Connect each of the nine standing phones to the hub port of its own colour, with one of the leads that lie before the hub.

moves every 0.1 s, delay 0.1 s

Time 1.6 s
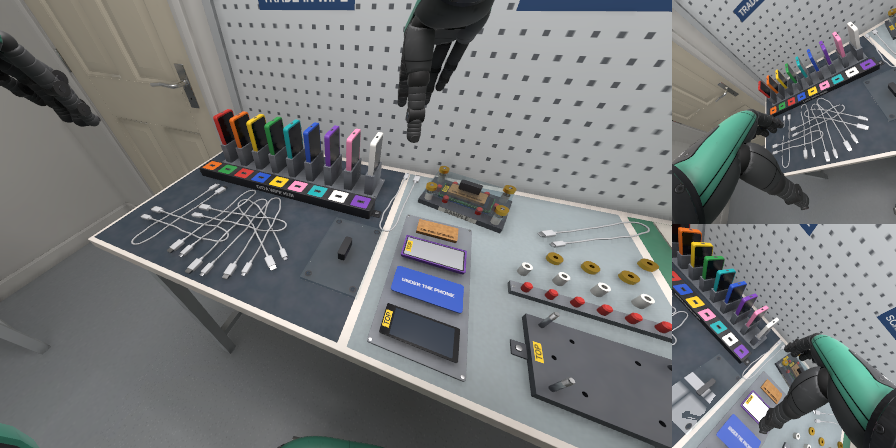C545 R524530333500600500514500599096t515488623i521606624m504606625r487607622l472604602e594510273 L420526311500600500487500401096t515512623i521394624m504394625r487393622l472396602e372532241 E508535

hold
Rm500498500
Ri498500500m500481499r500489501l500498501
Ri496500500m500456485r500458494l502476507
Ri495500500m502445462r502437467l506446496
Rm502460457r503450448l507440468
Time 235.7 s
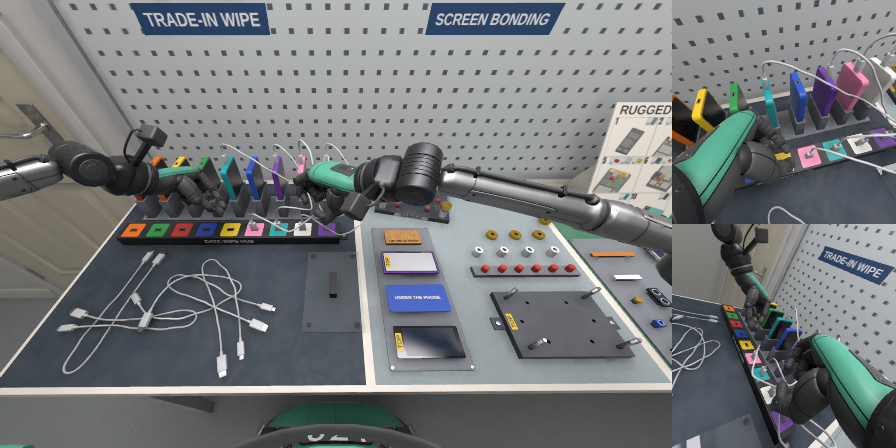C549 R489583333464593510434467568008t517531606i518564607m506544572r490540565l479539558e602550281 L435591346551586493508487401001t515465624i516442625m507456574r490459565l479461559e374533250 E500543

R505484486494514489500t500501500i500499500m500500501r499500500e490483513 L485459485501490505500t500513500i500487500
R505484487494513489500i500500501r500500501 L486466486501487507500
R505484487494513489500 L487473487501485509500
R505484488495513489500t500499500 L488477488501484509500
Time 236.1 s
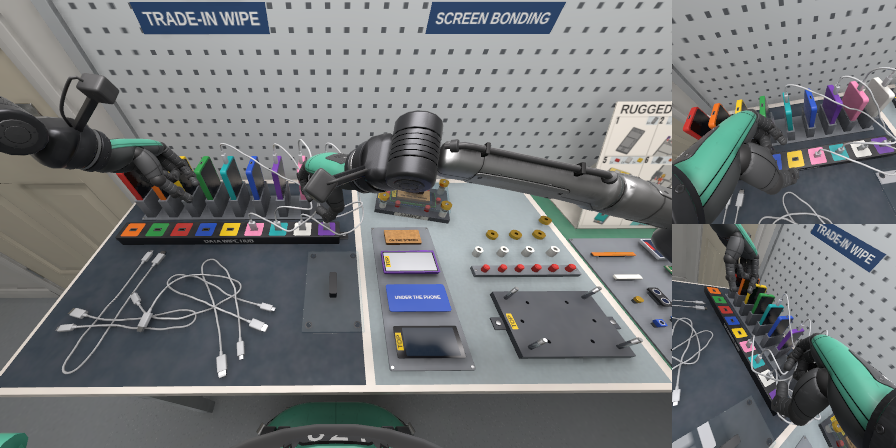C549 R492576327480598507445482582008t517531606i518563608m506544574r490540566l479539559e599544286 L429574340546589500521489403025t515481624i515425625m507456574r490460566l479461559e372532241 E500543

R505486488495512490500 L488479488501484509500
R504489490495509491500 L488479489501485508500
R503491493496507493500 L489481490501486507500
R502493495497506495500 L491484491501489506500
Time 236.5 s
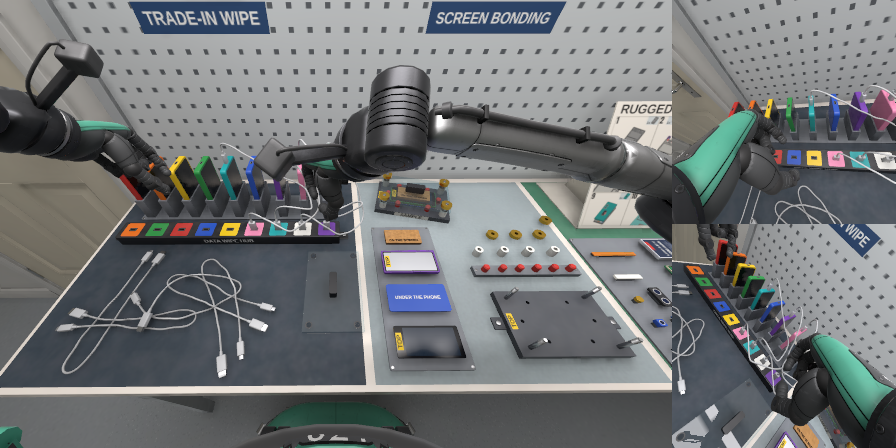C549 R495570322494600503458495590009t517530606i518564608m506544574r490540566l479539559e592537291 L423565336533594510543495410026t515482624i515424625m507456574r490460566l479461559e371531237 E500543

R502495496498504496500 L494487493500491506500
R501498498499502498500 L495490495500493504500
L497493497500495503500
L498497498
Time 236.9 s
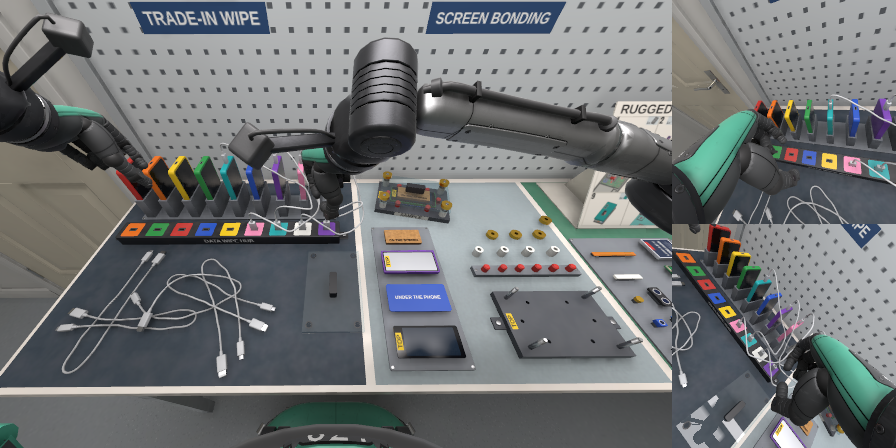C549 R496568321500600500463500593009t517530606i518564608m506544574r490540566l479539559e589535293 L420559333524596515556499417026t515482624i515424625m507456574r490460566l479461559e371530237 E500543

hold
hold
hold
B500502500
B500508500
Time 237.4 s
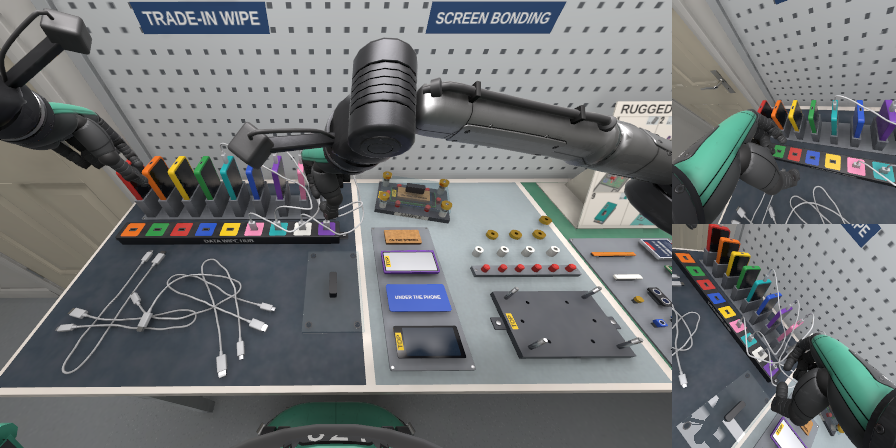C549 R496568321500600500463500593009t517530606i518564608m506544574r490540566l479539559e589535293 L419558333523596516557500418026t515482624i515424625m507456574r490460566l479461559e371530237 E500543

B500518500
B500529500
B499538500
B499545501
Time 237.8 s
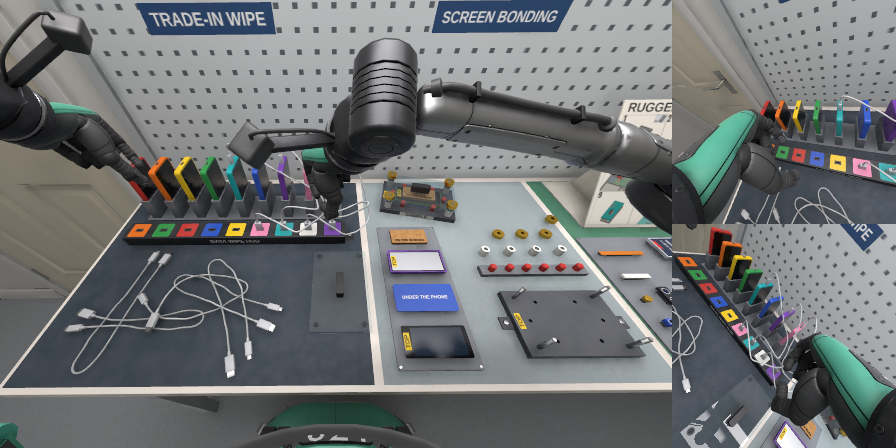C549 R495568321499600500463500593009t517530606i518564608m506544574r490540566l479539559e588535293 L419558333522596516557500418026t515482624i515424625m507456574r490460566l479461559e370530237 E500543

B499550501
B500554501
B500556500
B500555500
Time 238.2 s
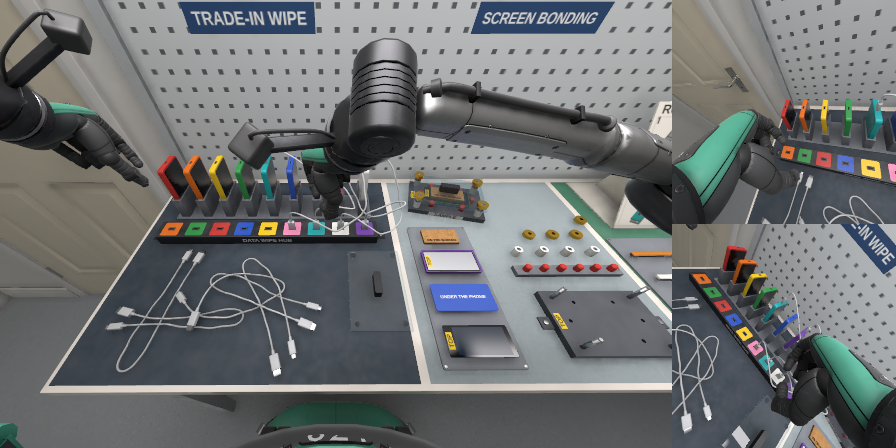C549 R496568321499600500463500593009t517530606i518564608m506544574r490540566l479539559e589535293 L419558333523596516557500418026t515482624i515424625m507456574r490460566l479461559e371530237 E500543

B499553500
B499549501
R502499499 B499543501
B500535500
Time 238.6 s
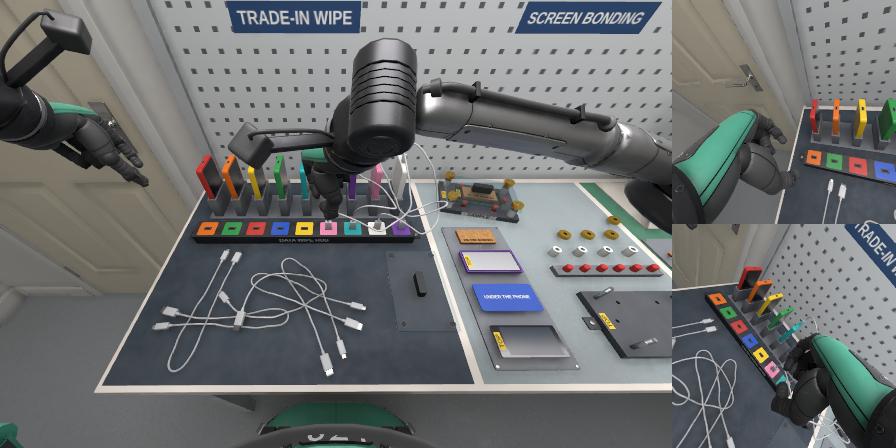C549 R496568321500600500463500593009t517530606i518564608m506544574r490540566l479539559e590535293 L419559333523596516557500418026t515482624i515424625m507456574r490460566l479461559e372530237 E500543

B500526500
B500516500
hold
hold
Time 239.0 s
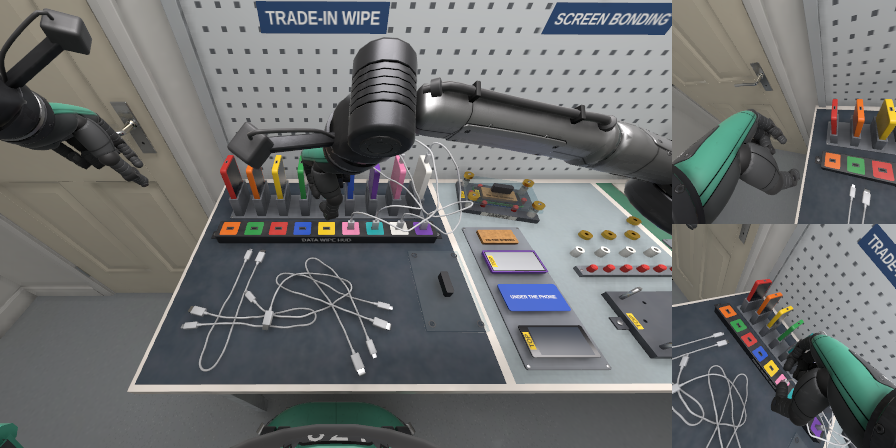C549 R496568321500600500463500593009t517530606i518564608m506544574r490540566l479539559e590535293 L420559333523596516557500418026t515482624i515424625m507456574r490460566l479461559e372530237 E500543

hold
hold
hold
R498501500i500501499
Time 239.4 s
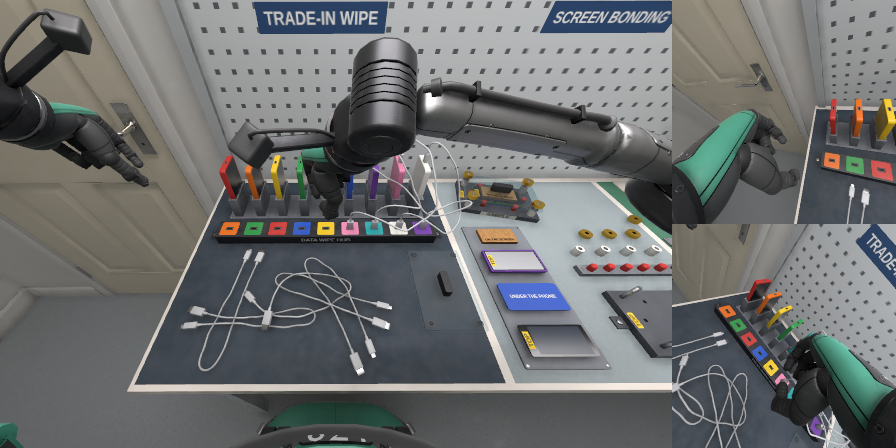C549 R495568321499600500463500593009t517530606i518564608m506544574r490540566l479539559e589535293 L419558333522596516557500418026t515482624i515424625m507456574r490460566l479461559e371530237 E500543

R499506500
R501513499500499500500
R501521499
R500529500500499500500
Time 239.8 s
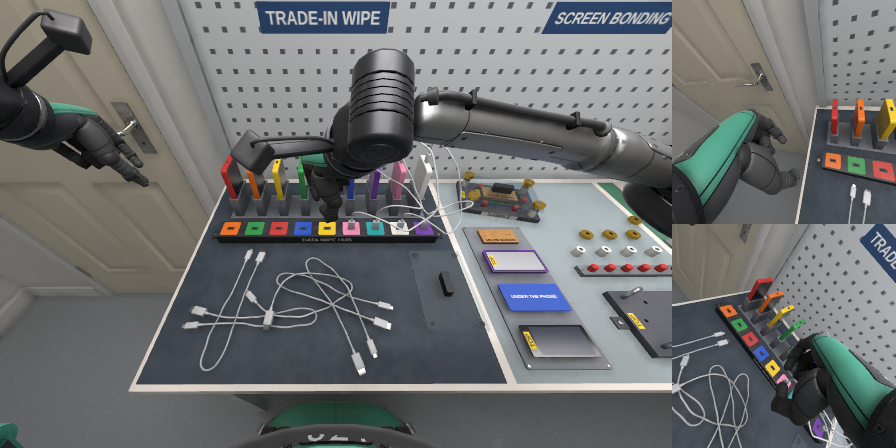C549 R496570321500600500463500593009t517530606i518564607m506544574r490540566l479539559e590536292 L419558333523596516557500418026t515482624i515424625m507456574r490460566l479461559e371530237 E500543

R499538500500498500500
R499544499500497500500
R500546499e504519495
R500545499500498500500e502517495
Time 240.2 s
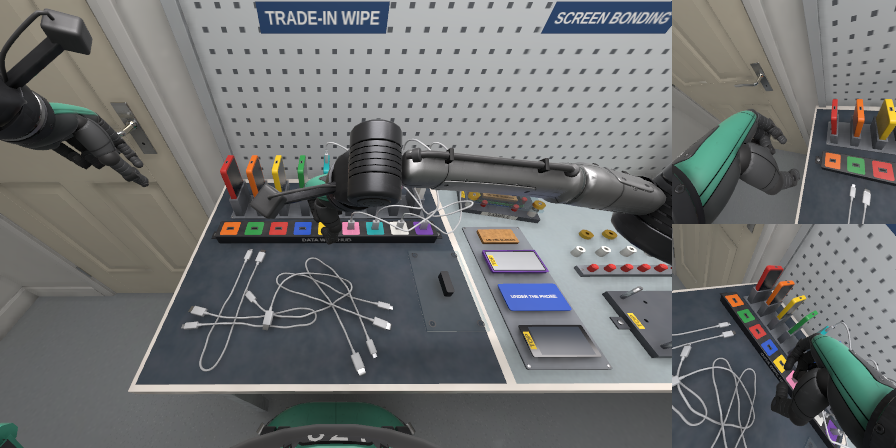C549 R495585321500600500460500592009t517530606i518565607m506544574r490540566l479539559e591543291 L419558333523596516557500418026t515482624i515424625m507456574r490460566l479461559e371530237 E500543

R500540499501498500500e501516495
R500533499501498500500e500513496
R500524500e500511497
R500516500500499500500
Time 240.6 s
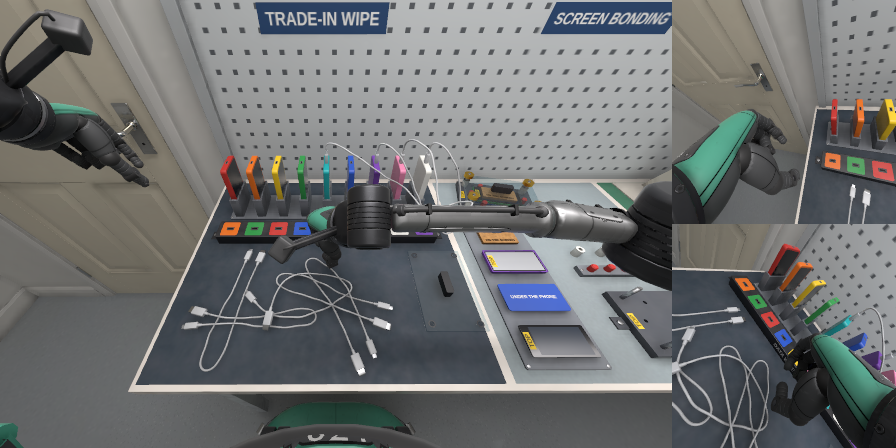C549 R495602320500600500458500591009t517530606i518565607m506544574r490540566l479539559e591550289 L419558333523596516557500418026t515482624i515424625m507456574r490460566l479461559e371530237 E500543

R500508500
hold
hold
hold
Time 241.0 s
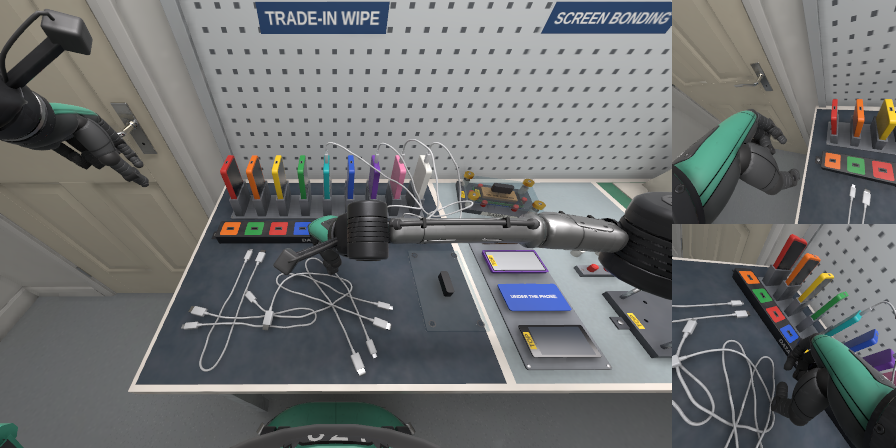C549 R495606320500600500457500590009t517530606i518565607m506544574r490540566l479539559e591552289 L419558333523596516557500418026t515482624i515424625m507456574r490460566l479461559e371530237 E500543

R500506500
R500514501
R500522501
R500525500
R500525500
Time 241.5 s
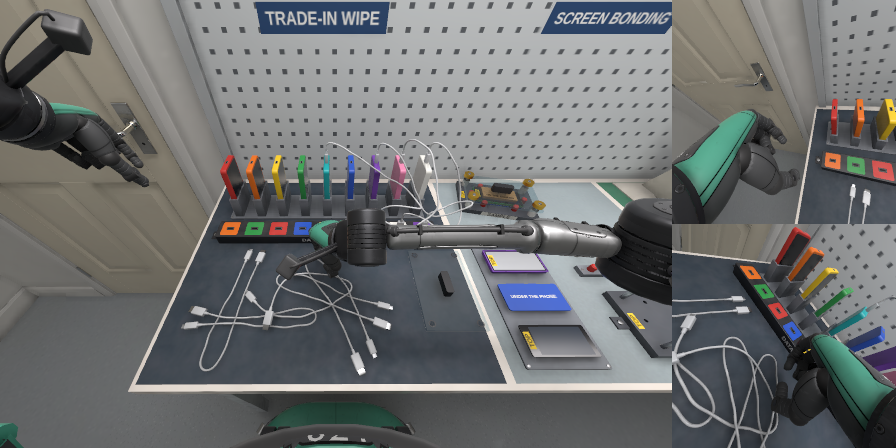C549 R496611321500600500457500590009t517530606i518565607m506544574r490540566l479539559e591554288 L419558333523596516557500418026t515482624i515424625m507456574r490460566l479461559e371530237 E500543

R500523500e497508498
R500519500e498506499
R500515500e498505499
R499511500
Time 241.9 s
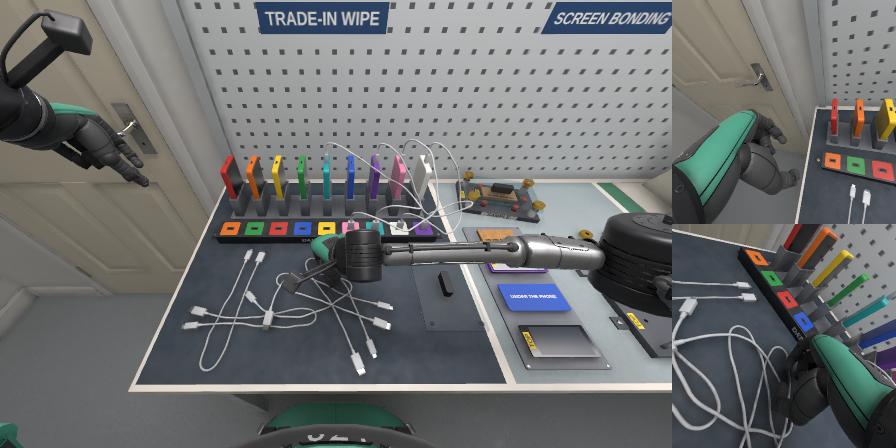C549 R496620321500600500457500590009t517530606i518565607m506544574r490540566l479539559e590558287 L419558333523596516557500418026t515482624i515424625m507456574r490460566l479461559e371530237 E500543

R500507500
R500504500
hold
hold
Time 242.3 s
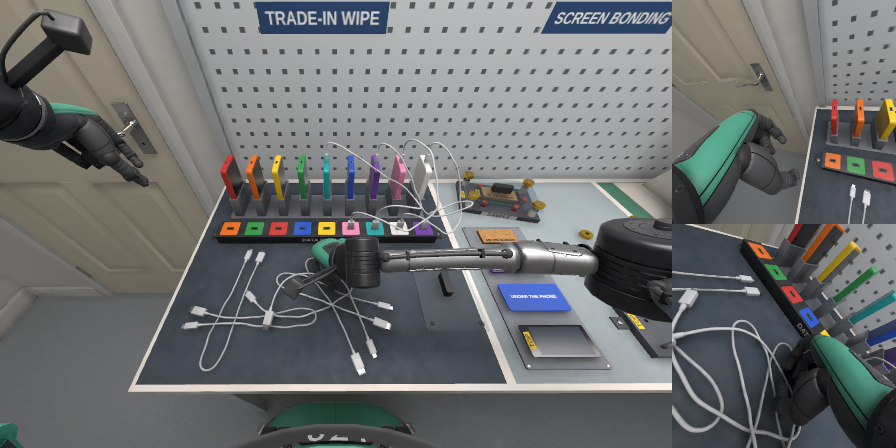C549 R496624321500600500457500590009t517530606i518564607m506544574r490540566l479539559e590560287 L419558333523596516557500418026t515482624i515424625m507456574r490460566l479461559e371530237 E500543

hold
R500502500
R500503500i500500501
Rt501500501
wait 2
Rt500505501i500495501
Rt500505500
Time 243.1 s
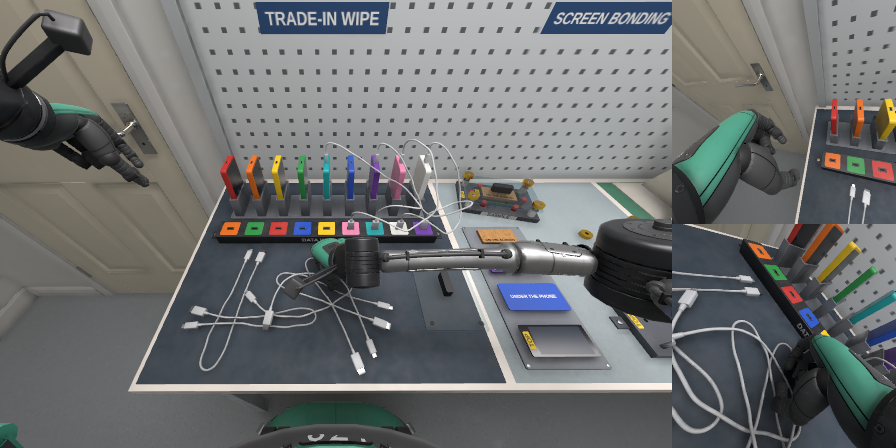C549 R495624321500600500457500590009t517530606i518564607m506544574r490540566l479539559e589560287 L419558333523596516557500418026t515482624i515424625m507456574r490460566l479461559e371530237 E500543

Ri500495500
Ri500495500
hold
Rt500502500i500496500
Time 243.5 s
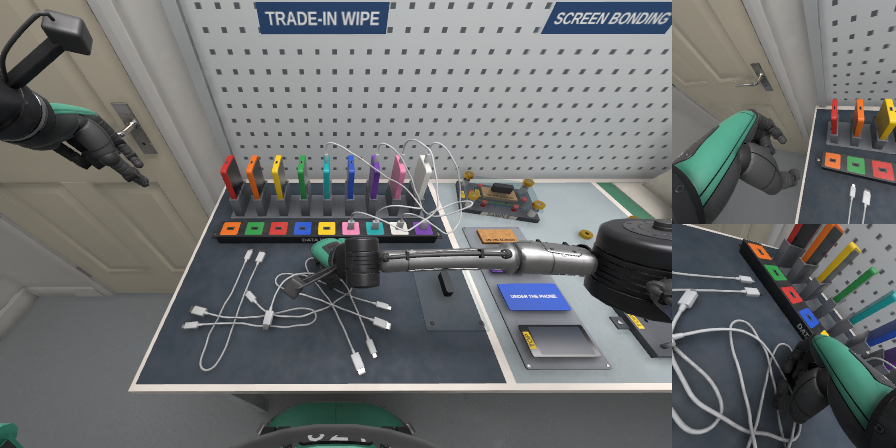C549 R495624321500600501457500590002t517534606i518559607m506544574r490540566l479539559e590560287 L419558333523596516557500418026t515482624i515424625m507456574r490460566l479461559e371530237 E500543

Rt500503500i500496500
Ri500496500
Rt500503501i500496501
Rt500503500i500496500
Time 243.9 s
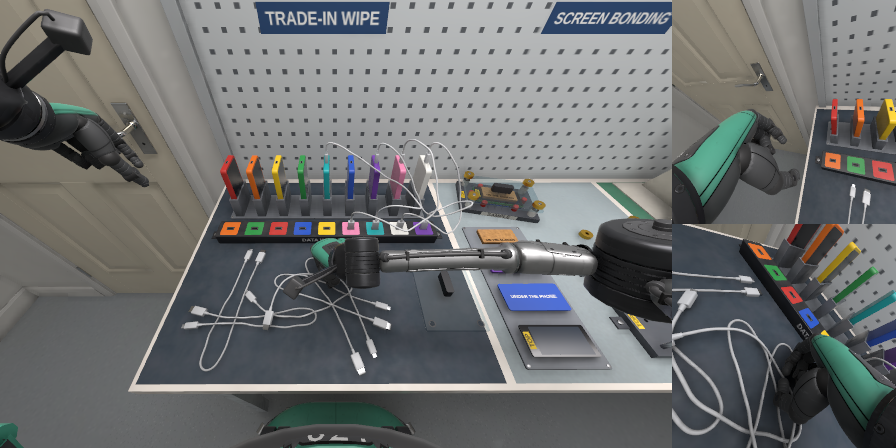C549 R495624321500600501457499590000t517536606i519554607m506544574r490540566l479539559e590560287 L419558333523596516557500418026t515482624i515424625m507456574r490460566l479461559e371530237 E500543

Rt500503500i500496500
Rt501504500i501496499
Ri501496499
Rt501500500i500499500
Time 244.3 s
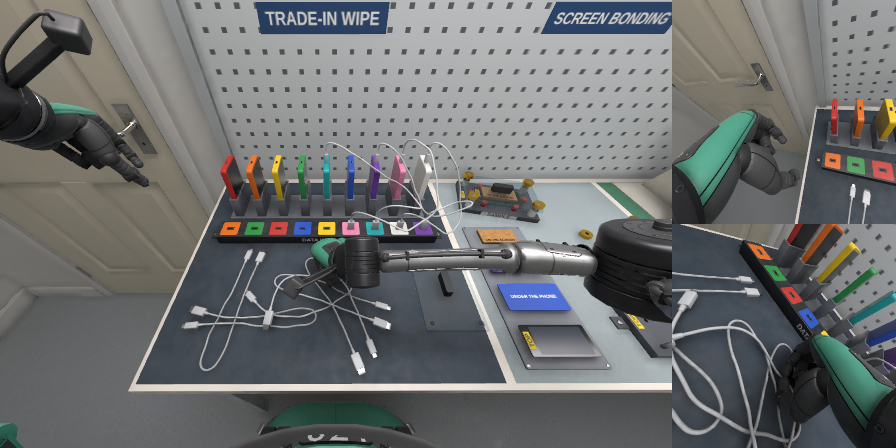C549 R495624321500600501457499590000t517538607i519552608m506544574r490540566l479539559e590560287 L419558333523596516557500418026t515482624i515424625m507456574r490460566l479461559e371530237 E500543

Rt501503498i500497498r500500499
Rt501504498i501496498m500500497r500500497l500500497
Ri501496498l501500497
Rm500500497r500500497
Rm500500497r500500497l501501498
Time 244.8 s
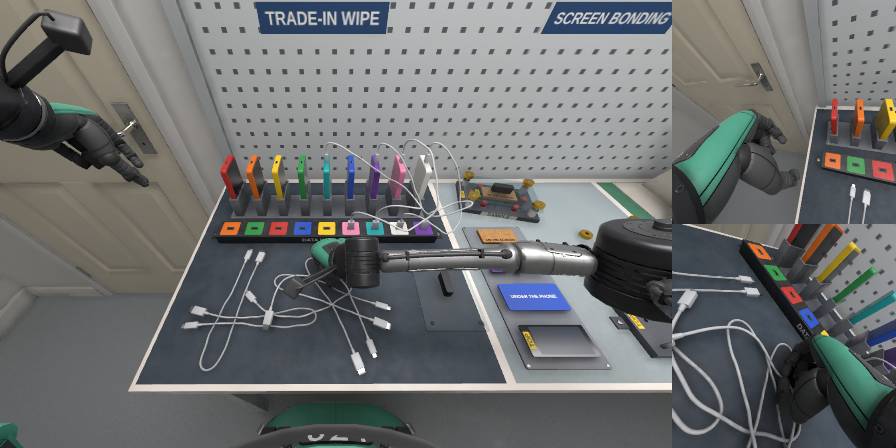C549 R495624321500600501457499590000t517538606i520552607m506544572r490540564l479539557e590560287 L419558333523596516557500418026t515482624i515424625m507456574r490460566l479461559e371530237 E500543

hold
Rm500500497r500500497l500500498
R501502499m500500497l500500498
R501498499
R501495499m500500497r500501498l500501499
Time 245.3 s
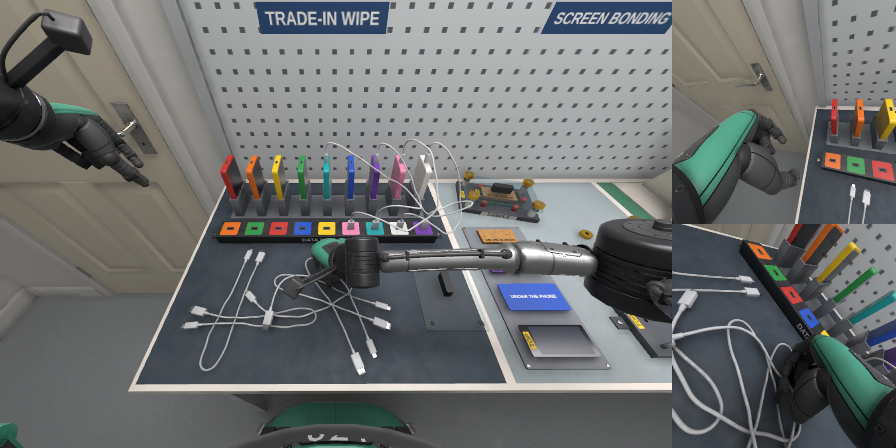C549 R495624321500600501457499590000t517538606i520552607m506544567r490540560l479540554e590560287 L419558333523596516557500418026t515482624i515424625m507456574r490460566l479461559e371530237 E500543

R500491500m500501498l500501499
R499488500
R498485500499500501500r499501499
R494486499498500504500
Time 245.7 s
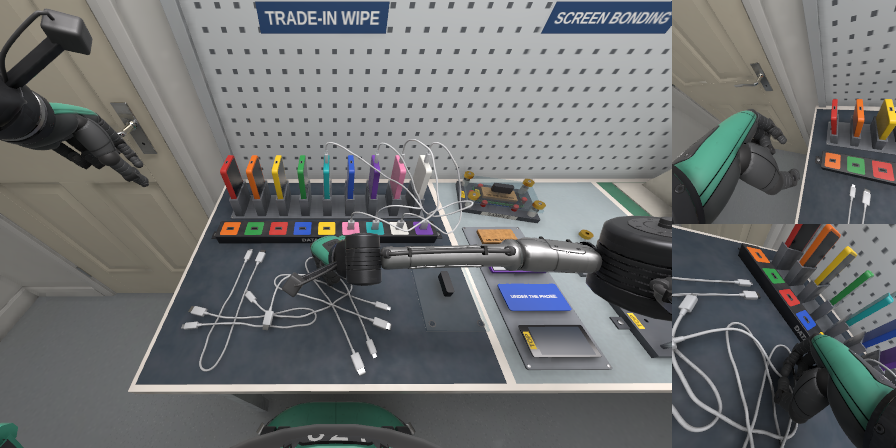C549 R495621321500600500457500590000t517538607i520552608m506545564r491541558l479541553e590559287 L419558333523596516557500418026t515482624i515424625m507456574r490460566l479461559e371530237 E500543

R489487500496500508500r499501499
R482486498494499511500
R477480497494499513500r500501500e497497503
R476471494495498510500
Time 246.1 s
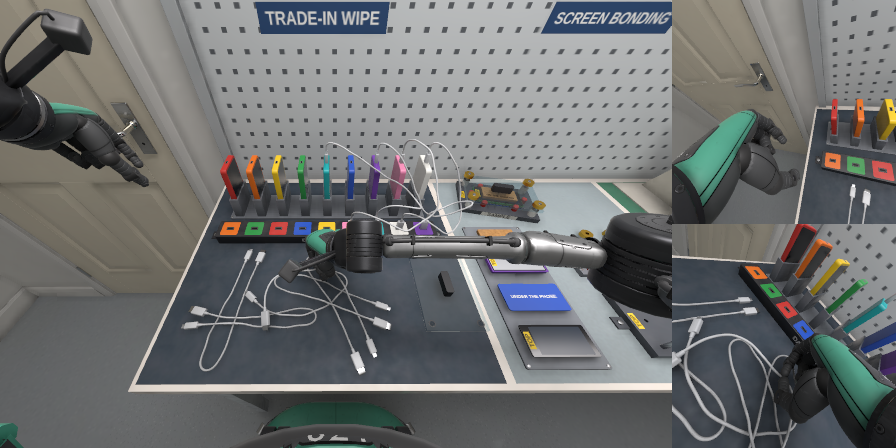C549 R491615320491599495457500590000t517538607i520552608m506545564r490542557l478541552e590558287 L419558333523596516557500418026t515482624i515424625m507456574r490460566l479461559e371530237 E500543

R480460490499498503500
R486453486502498498500
R491451483505498495500
R497452481507498494500e489475512
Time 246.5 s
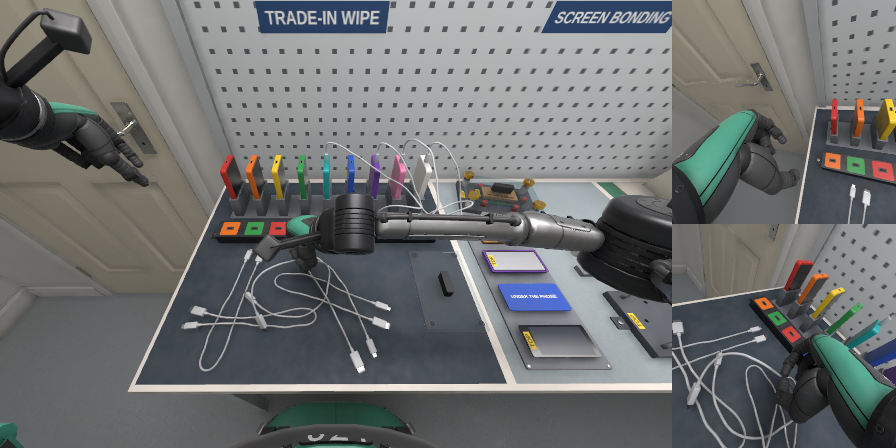C549 R482601316484598493455499589000t517538607i520552608m506545564r490542558l478541552e587554290 L419558333523596516557500418026t515482624i515424625m507456574r490460566l479461559e371530237 E500543

R501453478509498495500e492473510
R503452479510498496500e494473508
R502451482510497497500e493474507
R500450489509497498500e492474506
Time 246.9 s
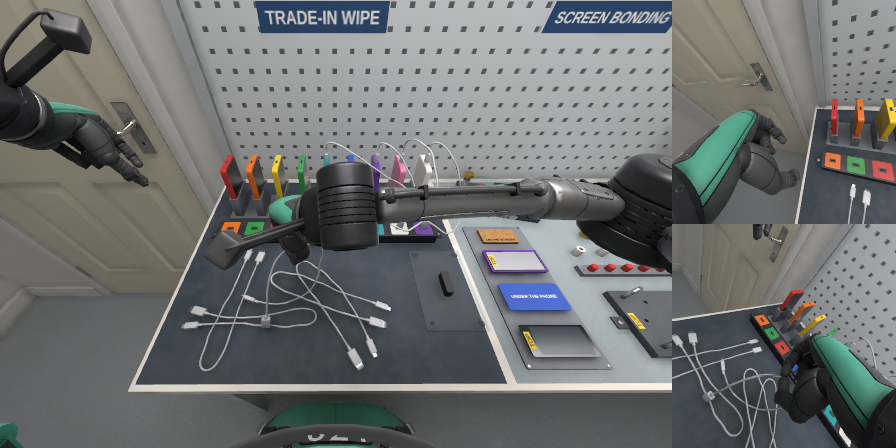C549 R482581309491599504452492587000t517538607i520552608m506545564r490542558l478541552e583543295 L419558333523596516557500418026t515482624i515424625m507456574r490460566l479461559e371530237 E500543

R498450496507498500500e493475504
R495449502506498501500e494474503
R494449507505497502500
R493450509505497503500
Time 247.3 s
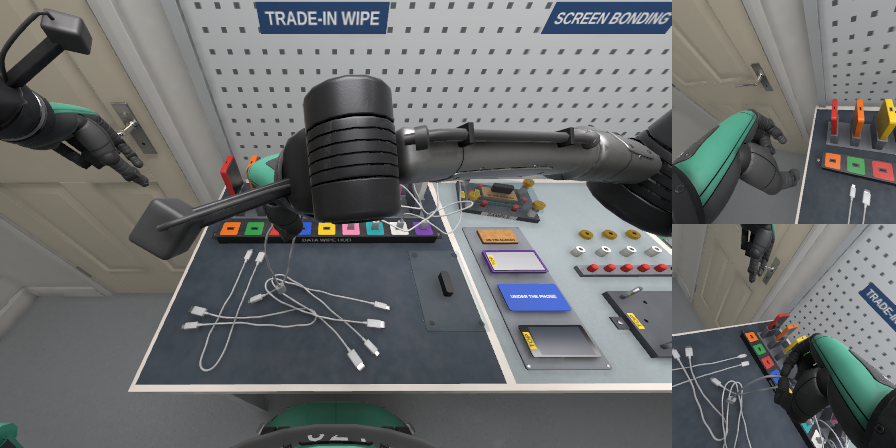C549 R481561307491598515449483584000t517538607i520552608m506545564r490542558l478541552e581533297 L419558333523596516557500418026t515482624i515424625m507456574r490460566l479461559e371530237 E500543

R493450509505498503500
R493452508504498503500
R494455508504498503500
R494459507504498503500
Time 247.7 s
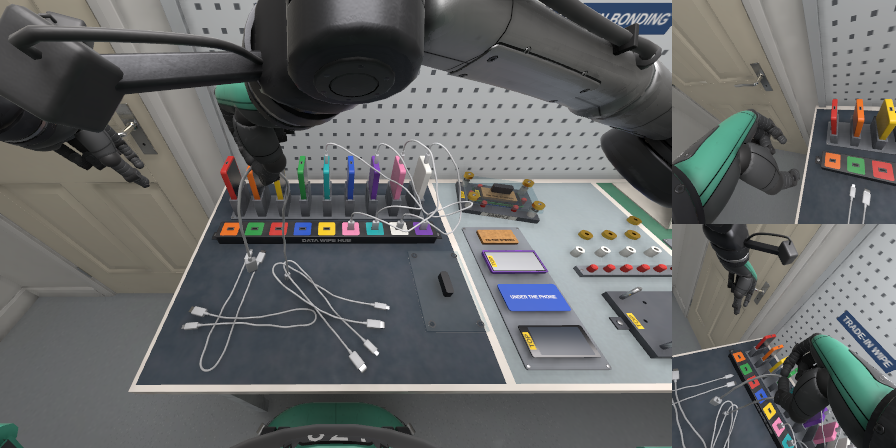C549 R478540311487597521447475581000t517538607i520552608m506545564r490542558l478541552e578525297 L419559333523596516557500418026t515482624i515424625m507456574r490460566l479461559e371530237 E500543

R495464506504498503500e495482498
R496470505503499502500e497486499
R497475505503499502500e497490499
R497482504
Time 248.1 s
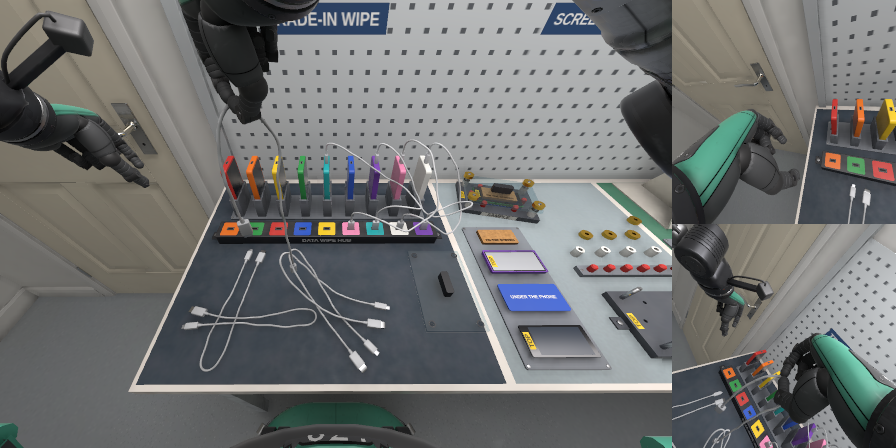C549 R476525314483595525446469578000t517538607i520552608m506545564r490542558l478541552e576518297 L419558333523596516557500418026t515482624i515424625m507456574r490460566l479461559e371530237 E500543

R498485503501499501500
R499493501
R500496500
R500499500501500500500
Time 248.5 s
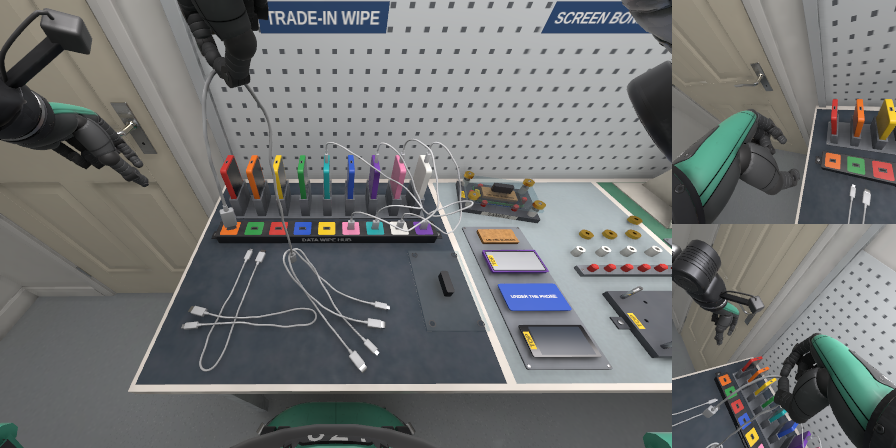C549 R475519315481595526445468577000t517538607i520552608m506545564r490542558l478541552e574516297 L419558333523596516557500418026t515482624i515424625m507456574r490460566l479461559e371530237 E500543

hold
hold
hold
hold
